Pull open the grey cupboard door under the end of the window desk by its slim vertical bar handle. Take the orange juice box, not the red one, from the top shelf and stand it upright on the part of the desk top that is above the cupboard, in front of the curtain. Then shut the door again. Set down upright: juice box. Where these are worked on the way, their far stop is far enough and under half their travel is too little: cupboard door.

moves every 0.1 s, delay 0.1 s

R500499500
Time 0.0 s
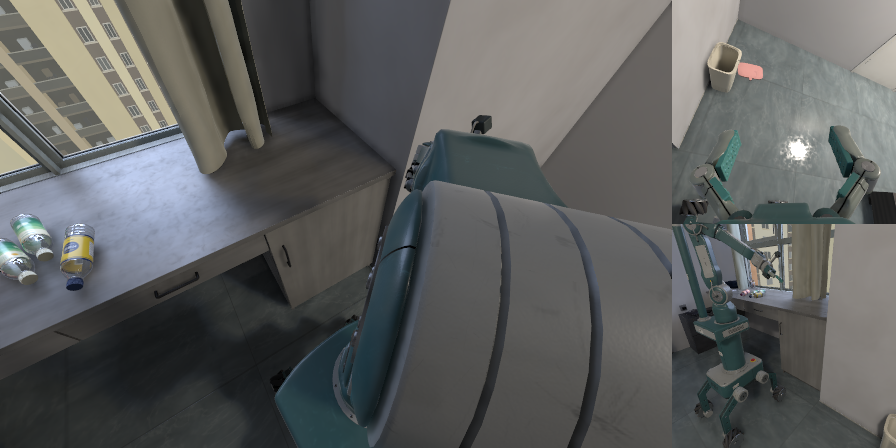C552 R576595352578550537559457432070 E464553

B497498497
B489494489
B477489477
B466484466
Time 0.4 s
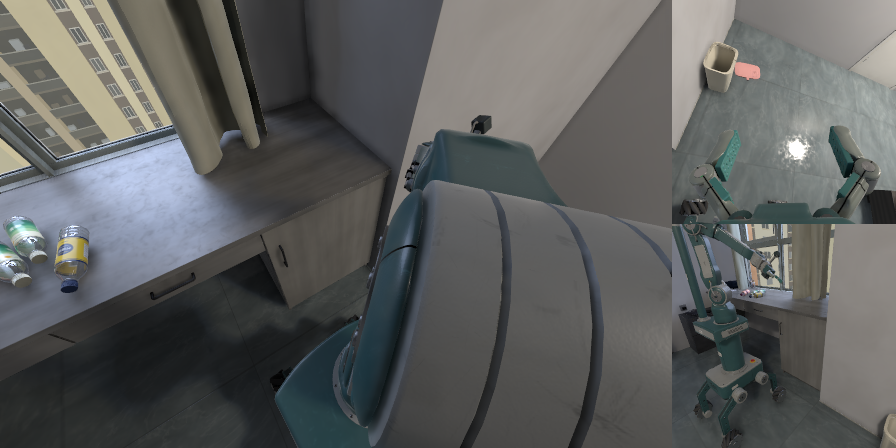C552 R576595352579549537559457432070 E464553

B457480457
B449477450
B444476445
B441475442
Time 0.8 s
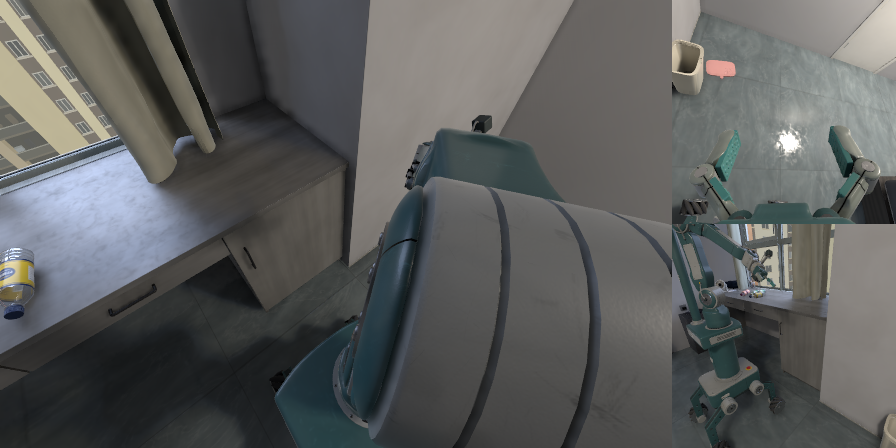C552 R576595352578550537559457432070 E464553

B442475441
B444476443
B448478448
B454480455
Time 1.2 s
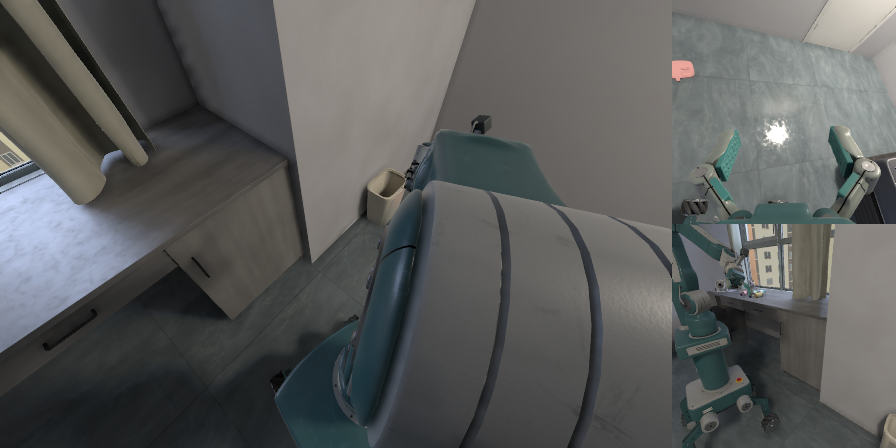C552 R575595352578550537560457432070 E464553

B463483463
B474488473
B486493484
R498498499
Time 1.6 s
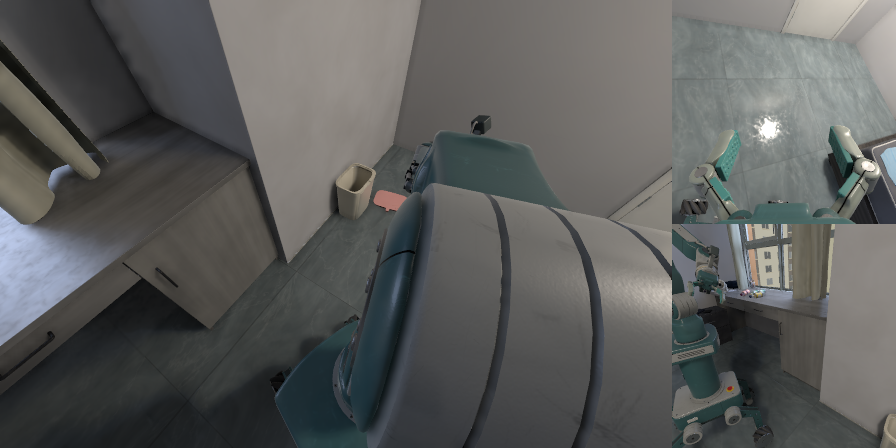C552 R575595351578550537560457432070 E464553

hold
hold
hold
hold
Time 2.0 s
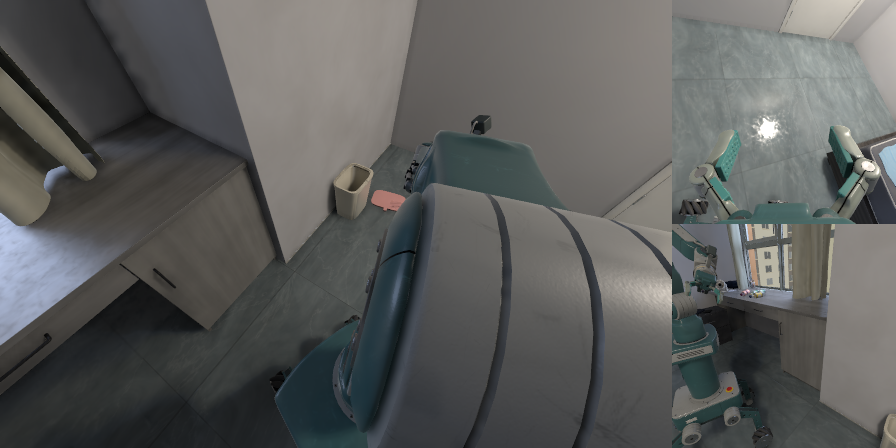C552 R576595352578550537559457432070 E464553

E505500
E527498
E559496
E591494
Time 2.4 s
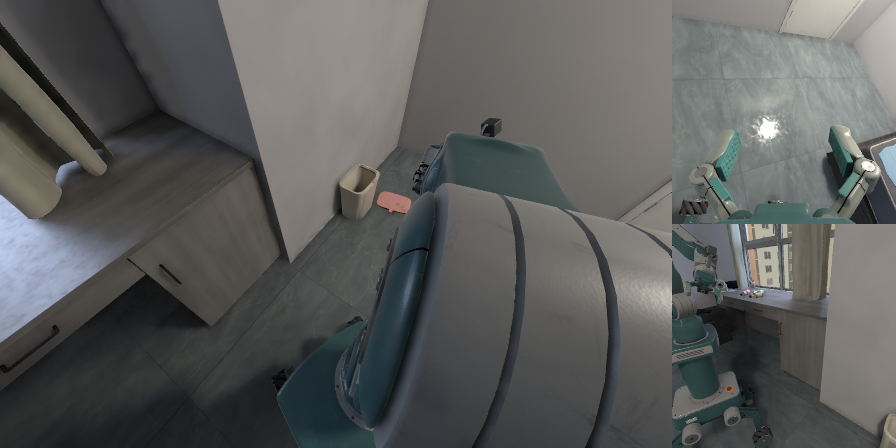C552 R587595344582550530553457427070 E469552

E609492
E609492
E588494
E555496
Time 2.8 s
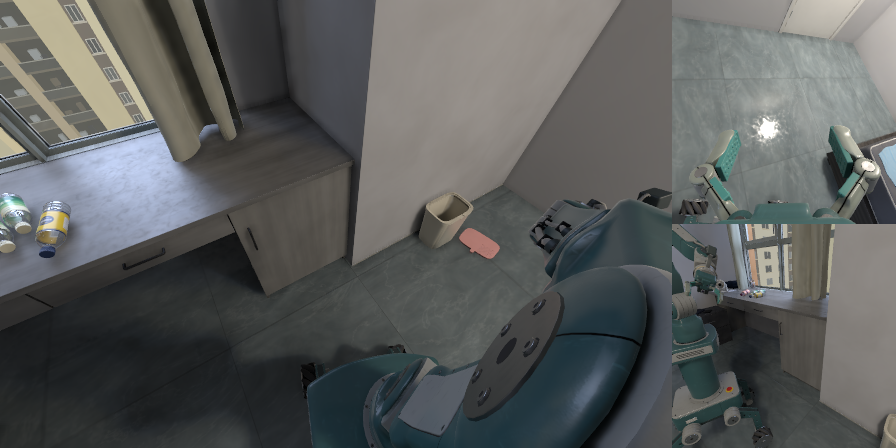C550 R626596293586550491516457411070 E495550

hold
hold
hold
hold
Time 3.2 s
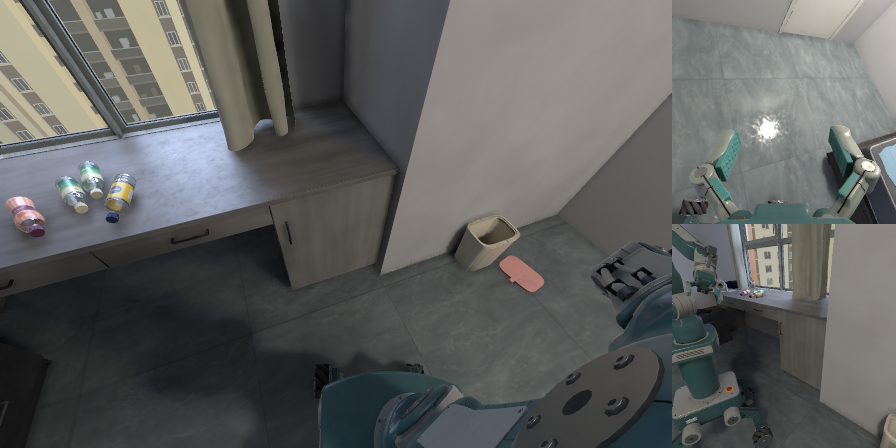C550 R631596281585550483507457410070 E500550

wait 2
R497503503501501501500
R493507508502502503500
R488513514504503504500
R483519519506505506500
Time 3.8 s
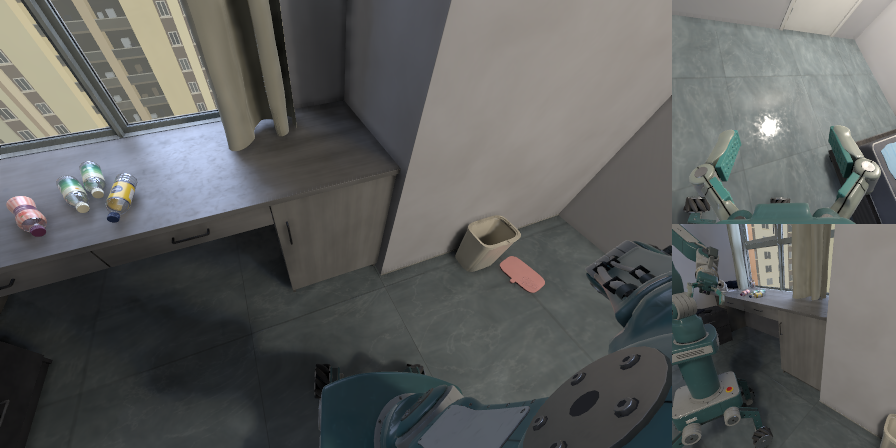C550 R629598283584552483507459409070 E500550

R476527525508506508500
R470532529509507510500
R464535532510508512500
R460537535511508514500
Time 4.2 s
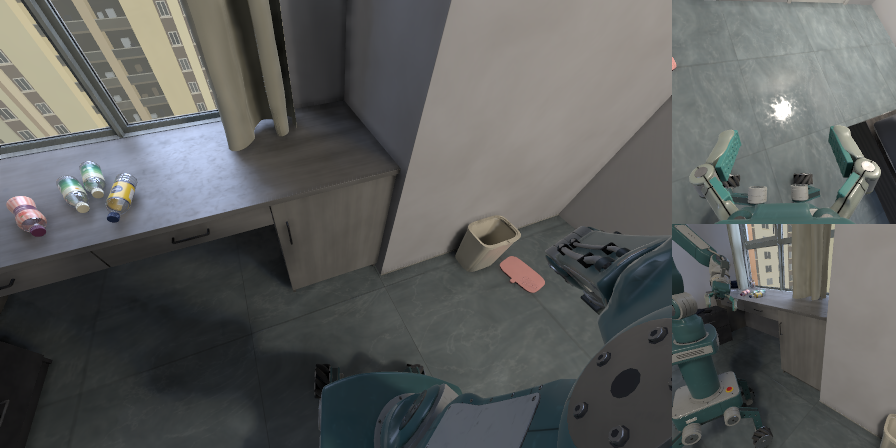C550 R618611294575564482502471404070 E500550

R457538536512508514500
R455538536512508514500
R454536536512508515500
R453535536513509516494
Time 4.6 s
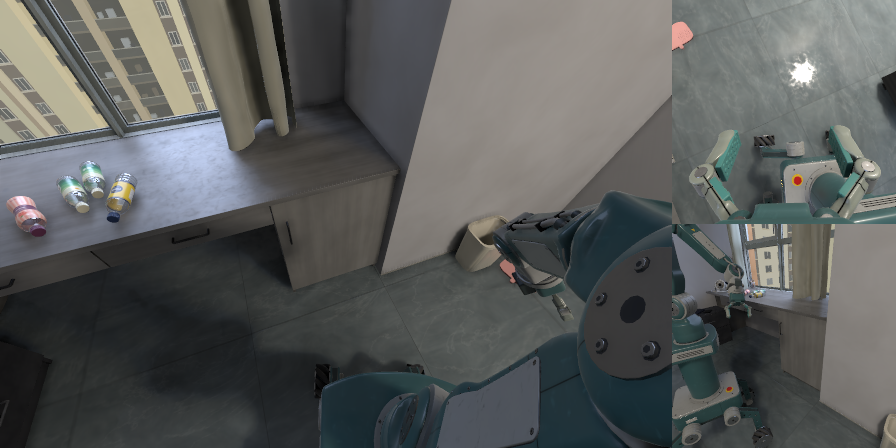C550 R599627310559580486494487401070 E500550

R452534536513509515500
R451534536513509515493
R450532536513509515500
R450531535513509515497
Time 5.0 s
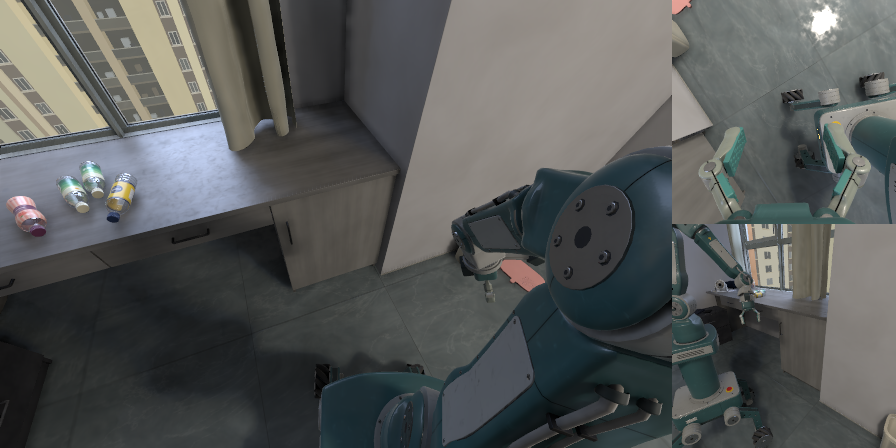C550 R578642326539592494481502402061 E500550

R449530535513509515500
R448530535513510515496
R448529534513510515500
R447528534513510515497
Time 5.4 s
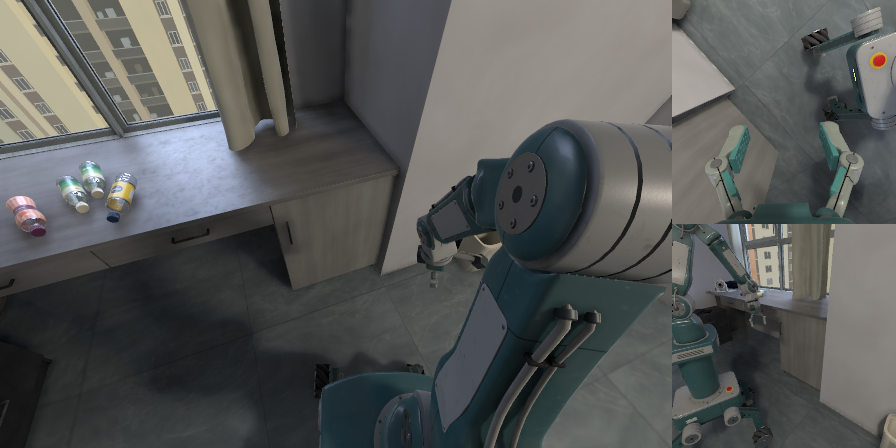C550 R556656341520598507465514407055 E500550

R447527534513511515500
R447528533512511514496
R447527533513511514500
R446527533513512514496
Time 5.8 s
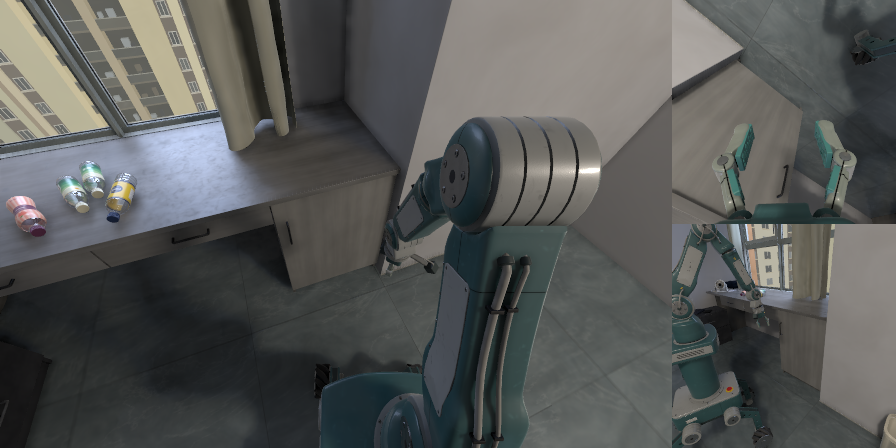C550 R533668355503597522447521418048 E500550

R448526531513512513500
R449525530513511512497
R448525530514511512500
R446526532515512513497
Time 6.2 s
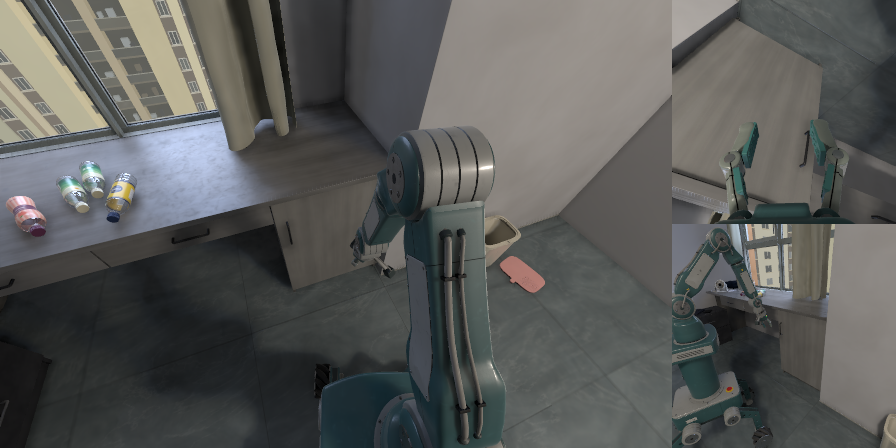C550 R511680369492591540430524432042 E500550

R446526533516512514500
R447526533517512514500
R448525532517512513500
R450524530517511513500
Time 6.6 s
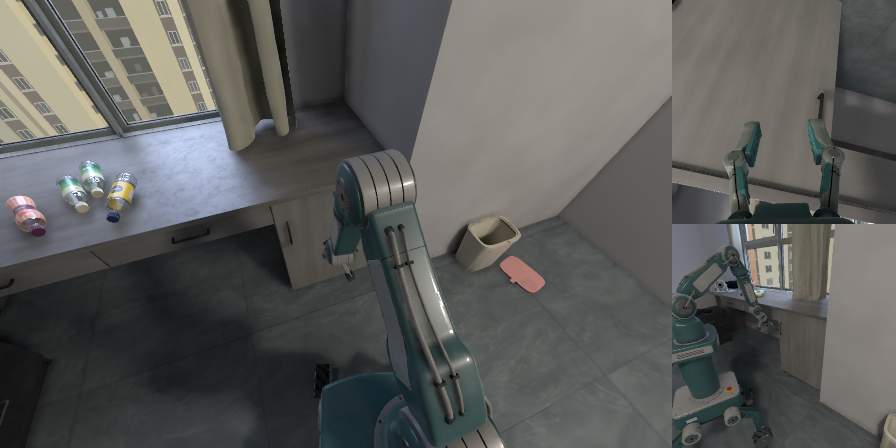C550 R488693383485577562415522452039 E500550

R452522528517510514500
R455521525516510514500
R459519523515509513500
R462517521514508512500
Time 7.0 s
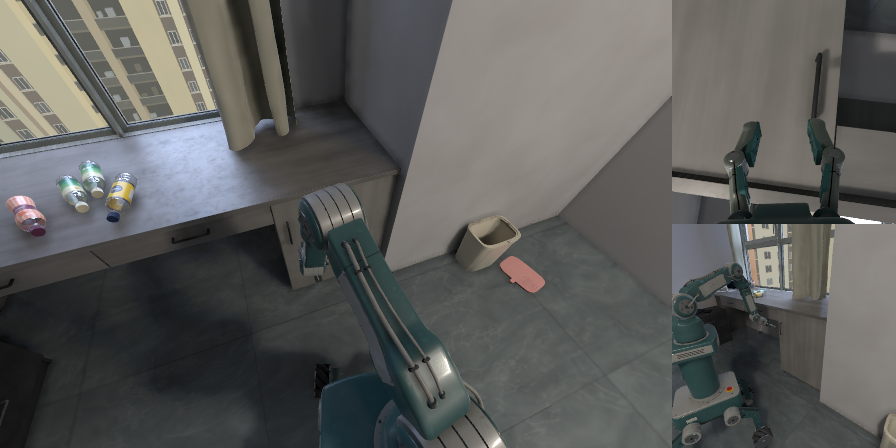C550 R468703395483558580405514470039 E500550

R468514517512506511500
R474511513510505510500
R481507510508504508500
R486504506506503506500
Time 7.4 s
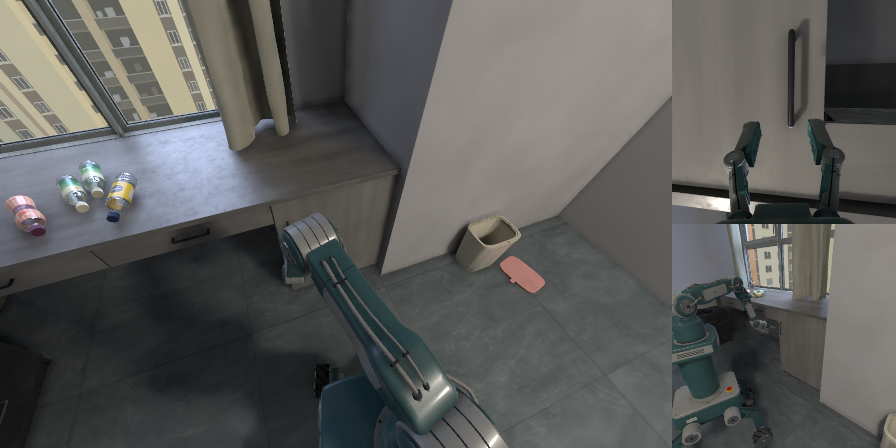C550 R454710402484542589402503481039 E500550

R493501504
R498499501502500501500
hold
hold
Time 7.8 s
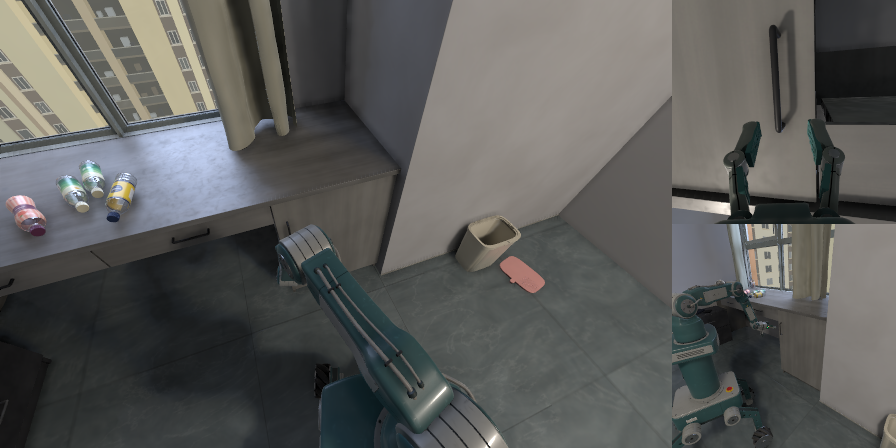C550 R452711403484538591402500482039 E500550

hold
hold
R501497500
R501496500
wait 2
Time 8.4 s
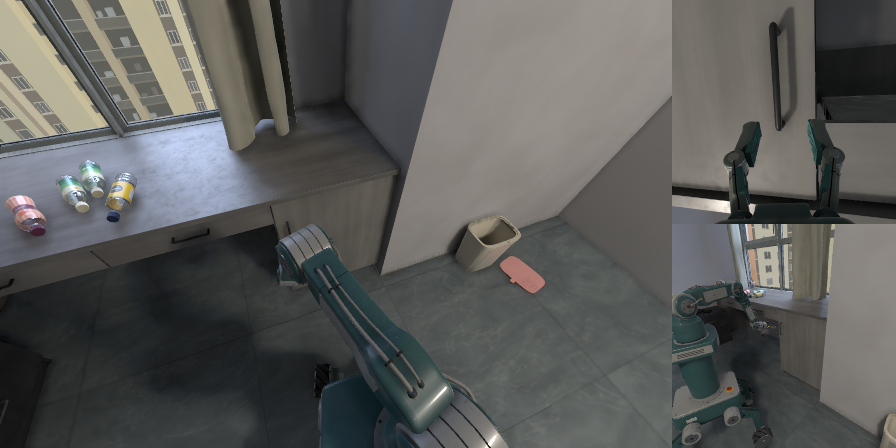C550 R452711404484537591402500482039 E500550

R501498500
R501501504500499500500
R502504509500498500500
R502508515500497500500
R502510520500496500500
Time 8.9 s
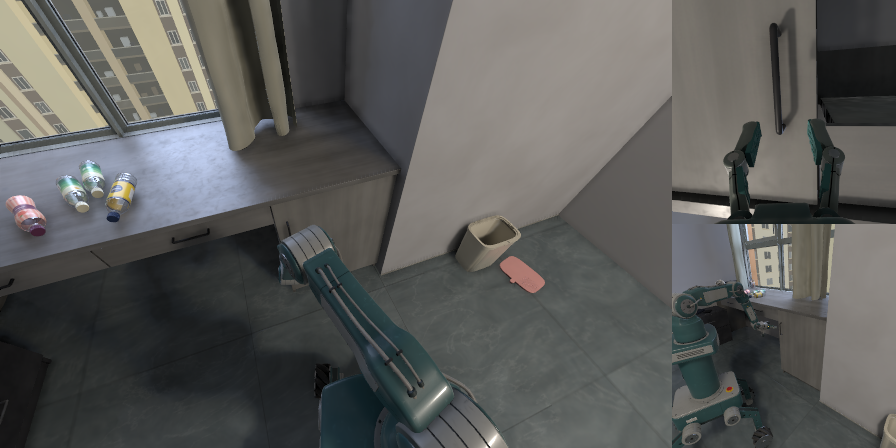C550 R452712407482537591402500480039 E500550

R501510522500496500500
R499509521
R498507518
R497505515500499500500
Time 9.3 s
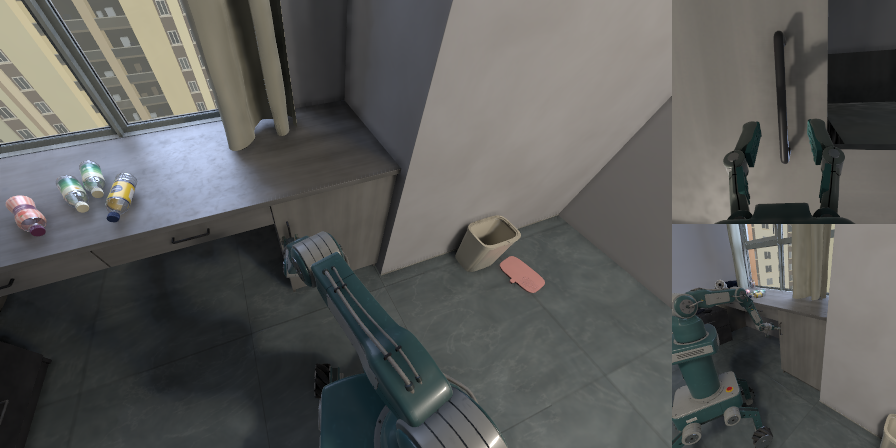C550 R452718416478538590403500476039 E500550

R498503512
R499501508500500501461
R500500503
hold
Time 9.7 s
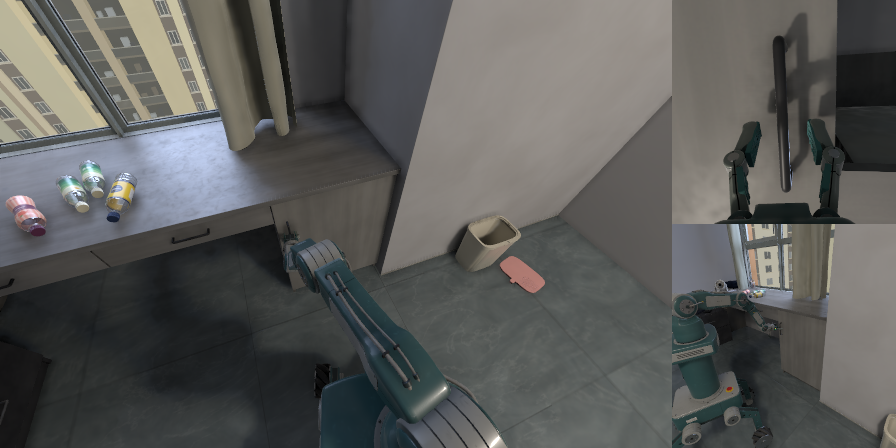C550 R450720421478537590403500476032 E500550

hold
hold
hold
R500498499500499500500
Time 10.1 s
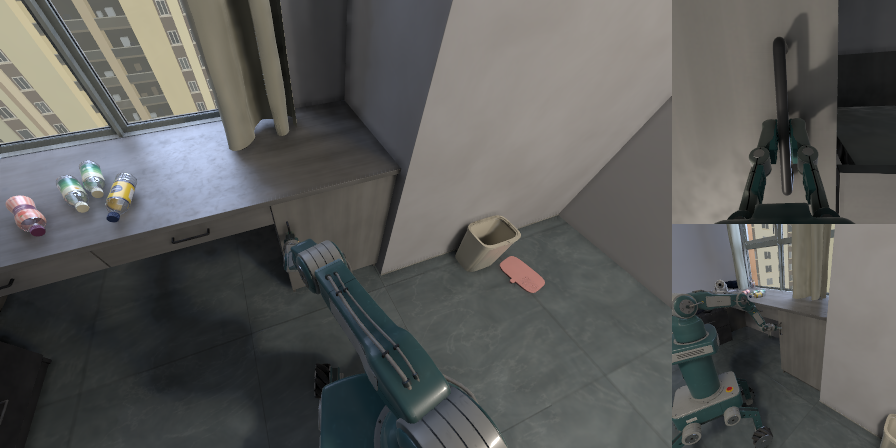C550 R451720421478538590403500476009 E500550

R502498495
R505498488500498500500
R510498479500496500500
R514498470500495500500
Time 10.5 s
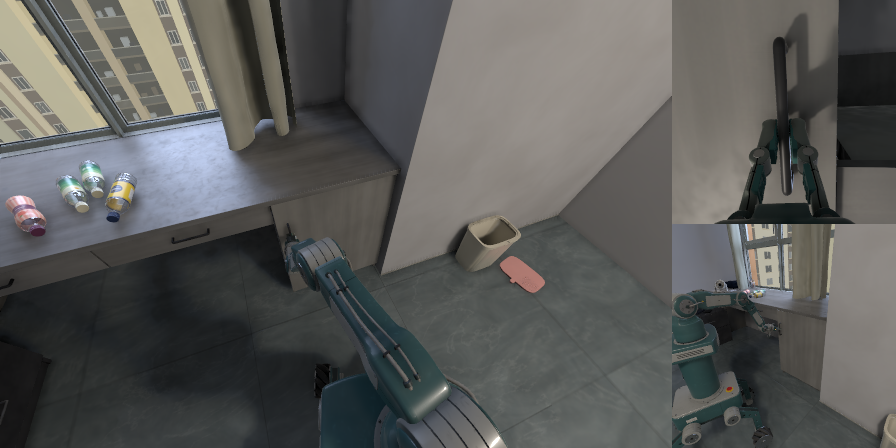C550 R453720416474537589404500472009 E500550

R521498462500494500500
R526498456500492500500
R532499452500491500500
R537499451500491500500
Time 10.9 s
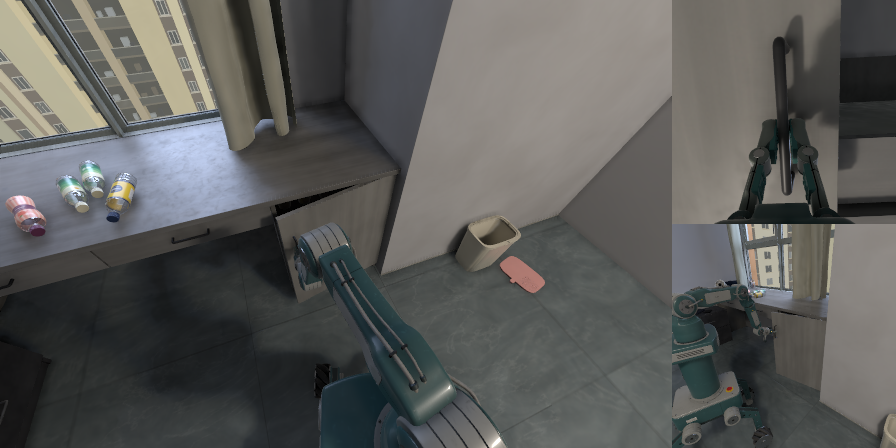C550 R464720397464537586408500461009 E500550

R541499451500490500500
R544499454500490500500
R546499457500490500500
R549500459500490500500
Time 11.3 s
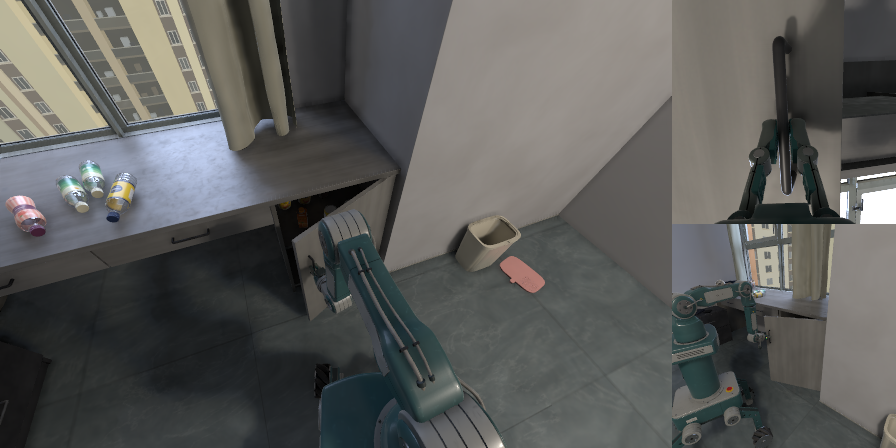C550 R482719377451538579415500448009 E500550

R552500461500490500500
R555500464500491500500
R557500467500491500500
R559500470500490499500
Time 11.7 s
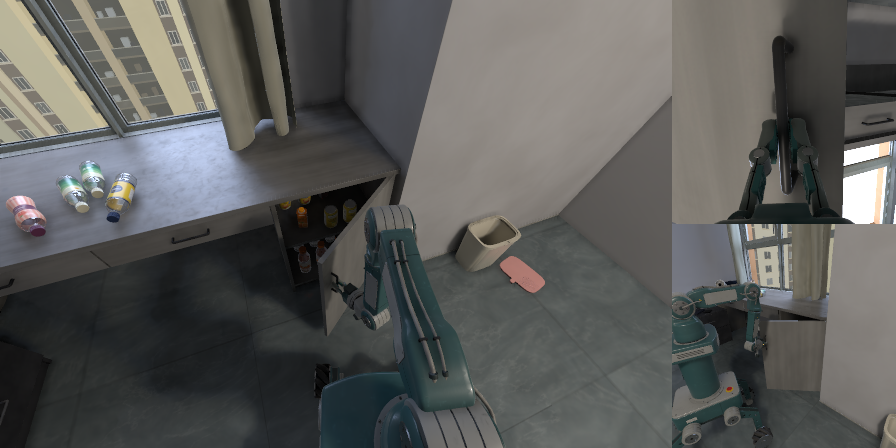C550 R505719361440537571424499435008 E500550

R561500474500490499500
R562500477500491500500
R564500481500491500500
R565500484500491499500
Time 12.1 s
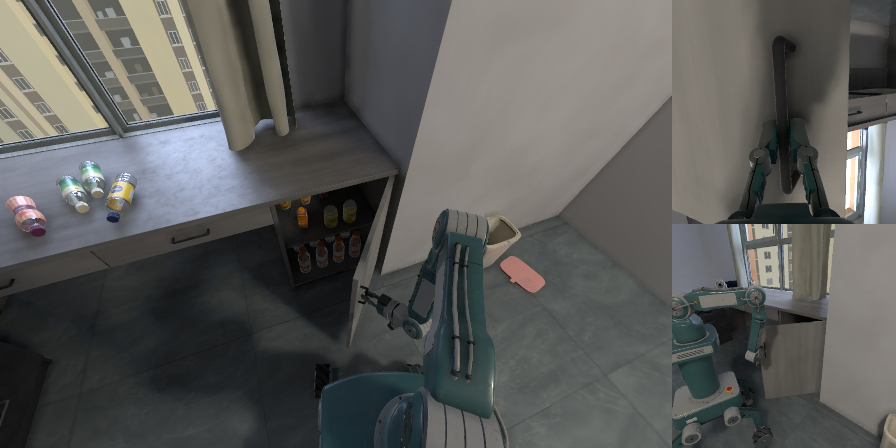C550 R531719351429537560435499424009 E500550

R565501488501491499500
R565501492500491499500
R565501496500491499500
R565501499500491499500
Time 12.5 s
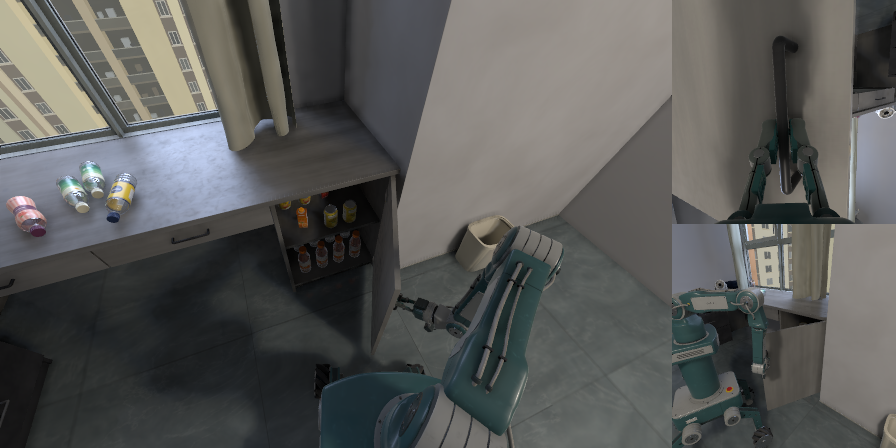C550 R558719347421537549447500415009 E500550

R564501503500490499500
R564501506500490499500
R561501510500491499500
R557501512500492500500
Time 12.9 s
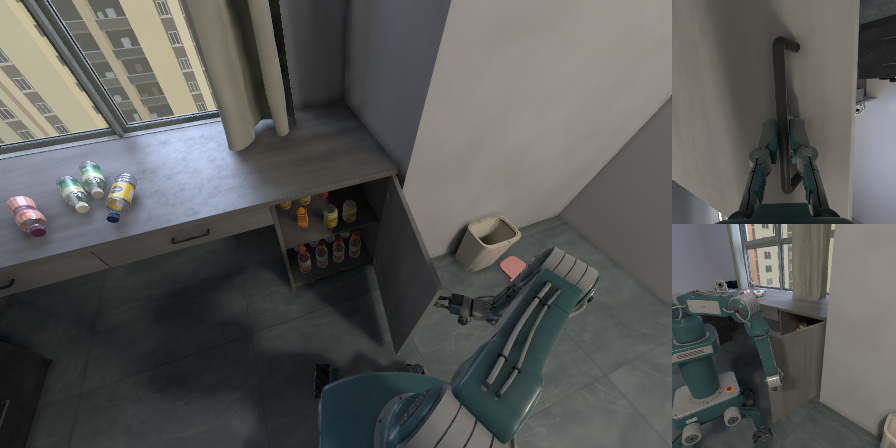C550 R586719350414537536461500408009 E500550

R551500513500493499500
R544500513500494499500
R535500511500495499500
R527500508500496499500
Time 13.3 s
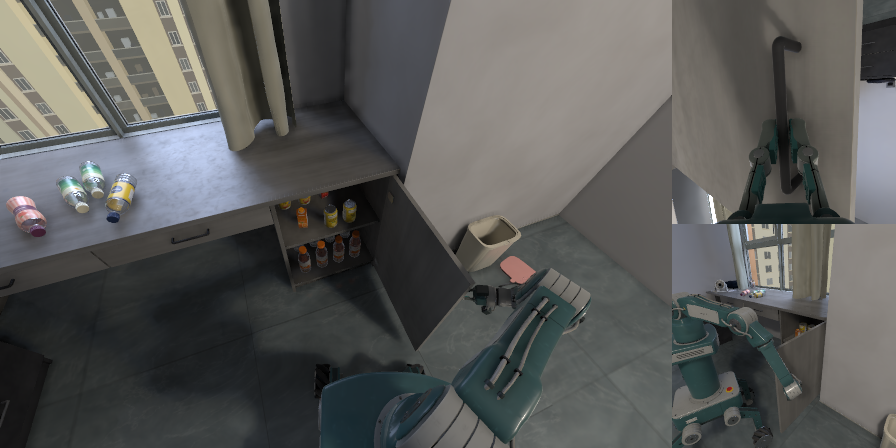C550 R605719356411537527471500404009 E500550

R518500505500497500500
R512500502
R506500500
R502500498500500499500
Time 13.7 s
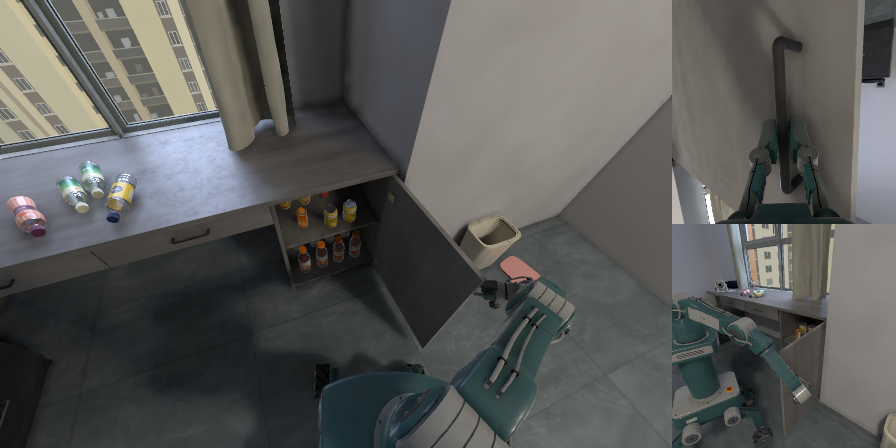C550 R610719359410537524474500404009 E500550

hold
hold
R501500497500500499515
hold
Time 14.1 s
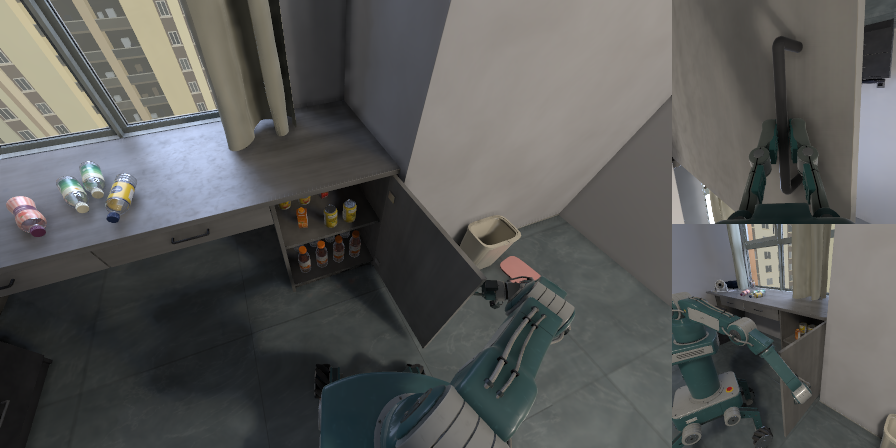C550 R610719359410537525474500404009 E500550

hold
R500498500500500500500
R502497500
R505496498
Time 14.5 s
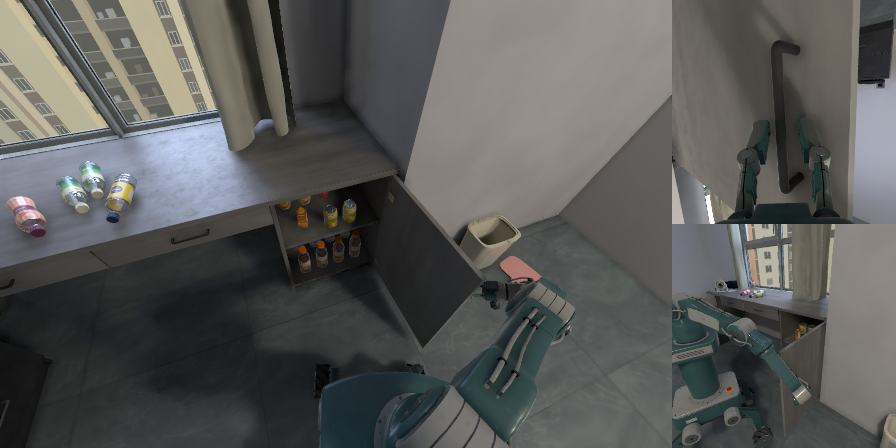C550 R611720358410537524474500404024 E500550

R510495495500500499500
R514496491499500497500
R516498486497501494500
R517500481495502490500
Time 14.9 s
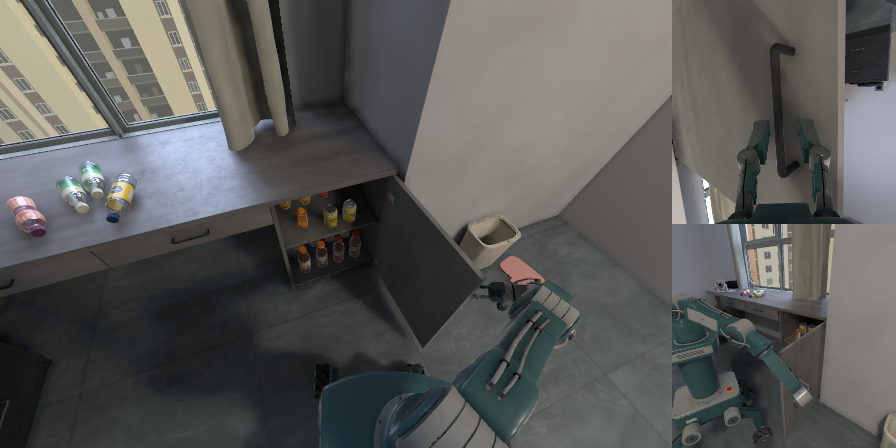C550 R617719355412542524473499404024 E500550

R515504475494503486500
R510508469493503483500
R502510465493503480500
R494511464493502479500
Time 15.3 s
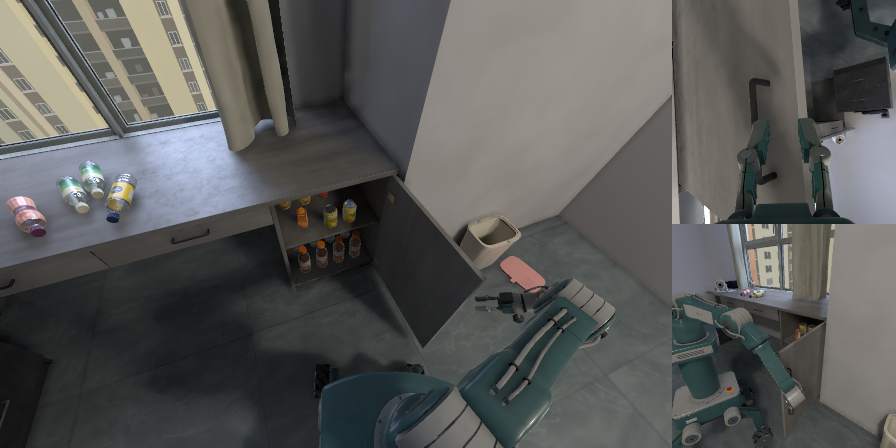C550 R621723342426564523468497405024 E500550

R485512465493501478500
R478513467492500478500
R470512472492497478507
R464511476491494478500
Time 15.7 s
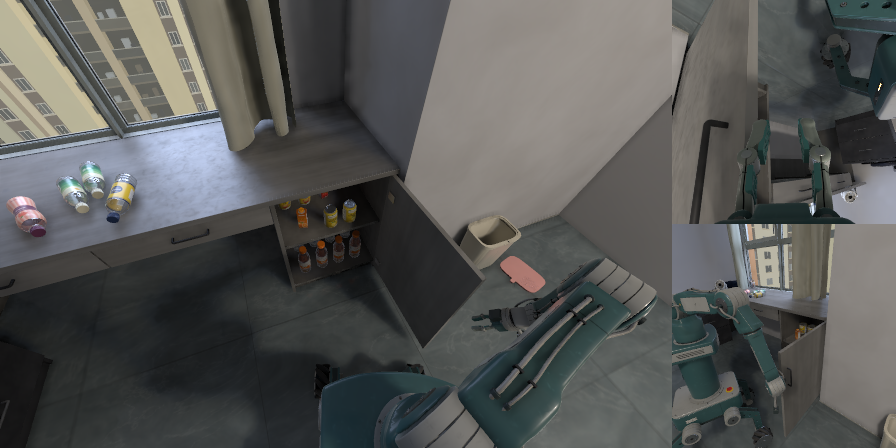C550 R612729328450586514467497406024 E500550

R459510482491491478513
R455510488492488477500
R453509496494484475508
R452509505496479475500
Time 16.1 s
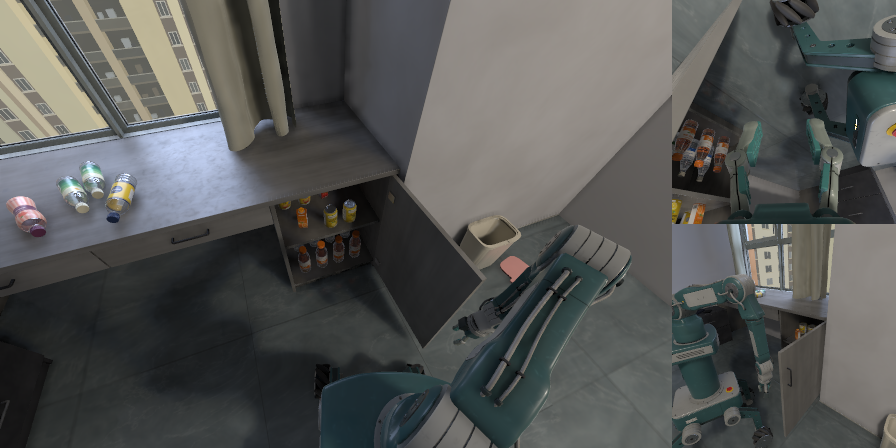C550 R593734323482598498482494402043 E500550

R454508513499477476508
R457507519503478478500
R459506525507479480507
R456507533510477482500
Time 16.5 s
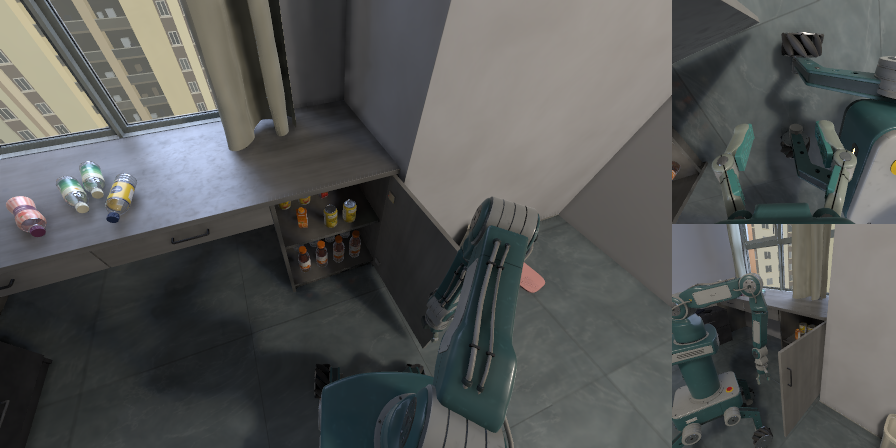C550 R575738330516599500514498401056 E500550

R452507540513475482506
R450508545516475484500
R449507546518476487506
R449506547519478489500
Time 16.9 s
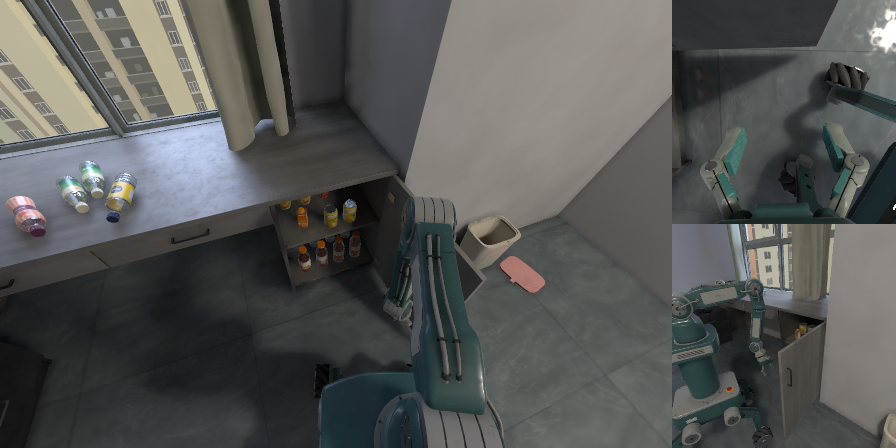C550 R554741349533589531550510414066 E500550

R448505547520478490504
R448505547521479490500
R449504546521479491500
R451502545521480490500
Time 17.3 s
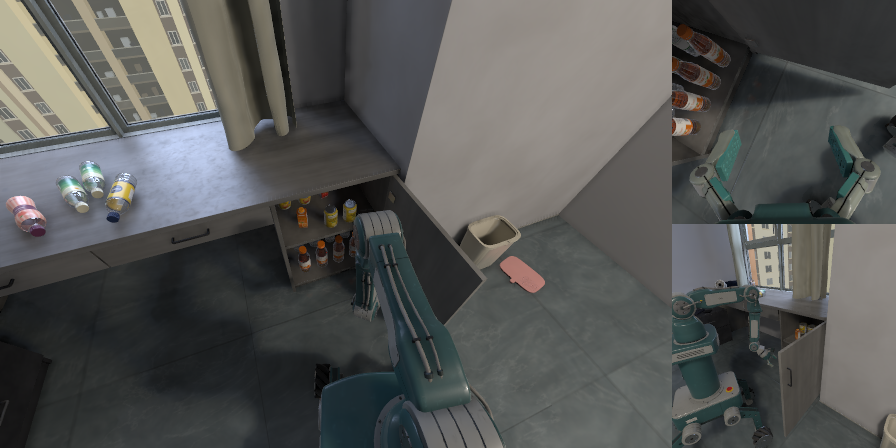C550 R532744369531570565577522440070 E500550

R453501544521481489500
R456501541520482489500
R460500538518484488500
R464499536517486487500
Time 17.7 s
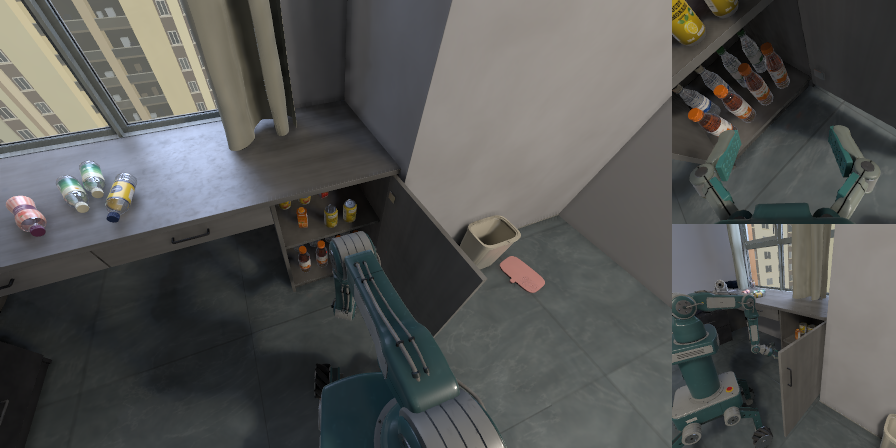C550 R512745387520543588593520469070 E500550

R467498533516487487500
R473498527514489487500
R479497522512491488500
R485497516510493490500
